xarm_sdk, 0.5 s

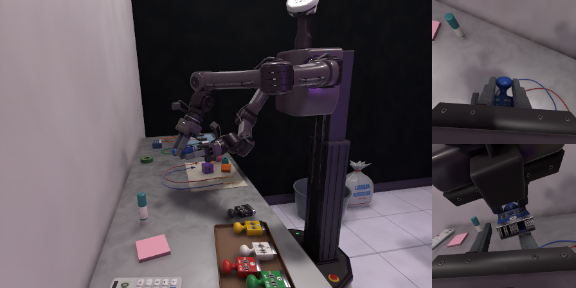R 602 199 133, 94 34 -8, 31 -92 -23, 45. L 635 188 151, 52 19 -83, 34 -94 0, 28. Camera 651 1121 435, -17 -95 -27, -98 18 -3
right.set_servo_cartesian([601.6, 198.8, 132.6, -108.6, -75.9, -52.3])
right.set_gripper_position(344)
left.set_servo_cartesian([635.2, 188.2, 151.3, -179.7, -33.9, 19.7])
left.set_gripper_position(220)

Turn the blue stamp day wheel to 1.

right.set_servo_cartesian([597.4, 211.3, 137.4, -108.6, -75.9, -52.3])
left.set_servo_cartesian([635.1, 188.6, 151.6, -179.6, -33.9, 19.7])
left.set_gripper_position(3)
